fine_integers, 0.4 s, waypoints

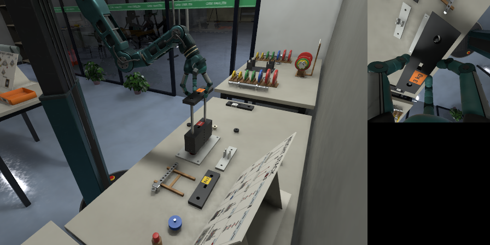R 478 -209 292, -1 2 -100, -73 68 3, 53, tips 0 -51 152, 24 14 149, -22 13 150. Base. Camera 278 -1013 636, 15 85 -51, 98 -20 -4
47845,-20883,29220,12489,-28776,-409,5285,0,-5111,15201,2352,1358,14924,-2244,1295,14978,0,0,0

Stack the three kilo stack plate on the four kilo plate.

47803,-20752,19975,12606,-28707,-274,3785,0,-1351,14036,2029,-756,14396,-1127,-1014,14007,2,0,3
